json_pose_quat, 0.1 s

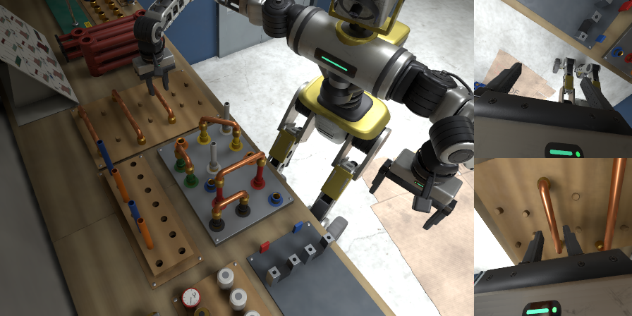R 336 -440 888, 0 0 -100, 96 -28 0, 36. L 320 310 1043, 0 0 -100, 0 -100 0, 110. Base. Camera 827 283 1682, -46 -37 -81, -66 75 4
{"right": {"position": [0.336, -0.440, 0.888], "rotation": [0.001, -0.800, -0.600, 0.000], "gripper": 0.036}, "left": {"position": [0.320, 0.310, 1.043], "rotation": [0.000, 1.000, 0.000, 0.000], "gripper": 0.110}, "base": [0.000, 0.000, 0.000]}

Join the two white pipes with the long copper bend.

{"right": {"position": [0.336, -0.439, 0.881]}}
